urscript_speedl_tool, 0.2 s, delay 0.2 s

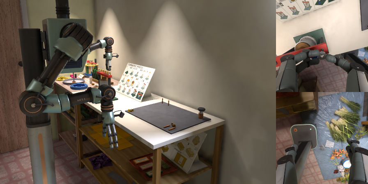R -138 528 1038, 3 100 -5, 43 -6 -90, 126, tips 0 -75 146, 12 74 147, -12 74 147. L -234 348 1905, 0 100 0, 26 0 -97, 13, tips 0 17 130, 12 -13 131, -12 -13 131. Base. Camera 1426, 0 27 96, 100 -1 0

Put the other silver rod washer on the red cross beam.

speedl(in_tool([0.000, 0.000, 0.000, 0.00, 0.00, 0.00]), a=5) # right
rq_move(0) # right
set_thumb([0.000, 0.000, 0.000]) # right
set_index([0.000, 0.000, 0.000]) # right
set_middle([0.000, 0.000, 0.000]) # right
speedl(in_tool([0.000, -0.001, 0.003, 0.00, 0.00, 0.00]), a=5) # left
rq_move(255) # left
set_thumb([0.000, 0.000, 0.000]) # left
set_index([0.000, 0.000, 0.000]) # left
set_middle([0.000, 0.000, 0.000]) # left
set_base([0.000, 0.000, 0.00])
